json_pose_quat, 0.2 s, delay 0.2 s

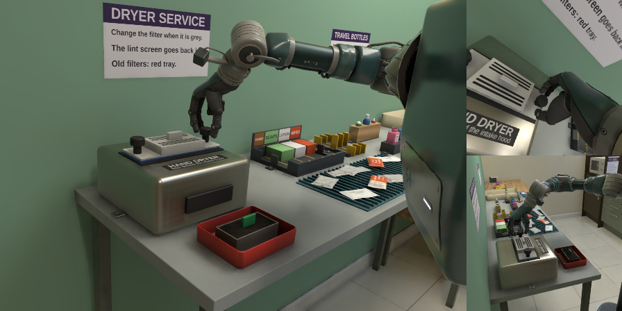R 435 -469 156, -1 -1 -100, 79 -61 0, 37, tips 15 20 124, 24 73 125, 6 73 125, -10 40 66, -22 39 59. Base. Camera 215 378 372, 17 -94 -30, -98 -20 8
{"arm": {"position": [0.435, -0.469, 0.156], "rotation": [0.003, 0.898, 0.439, -0.008], "gripper": 0.037, "thumb": [0.015, 0.020, 0.124], "index": [0.024, 0.073, 0.125], "middle": [0.006, 0.073, 0.125], "ring": [-0.010, 0.040, 0.066], "little": [-0.022, 0.039, 0.059]}, "base": [0.000, 0.000, 0.000]}

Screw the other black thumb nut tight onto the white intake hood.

{"arm": {"position": [0.436, -0.470, 0.156], "rotation": [0.002, 0.739, 0.674, -0.006], "index": [0.024, 0.072, 0.125]}}
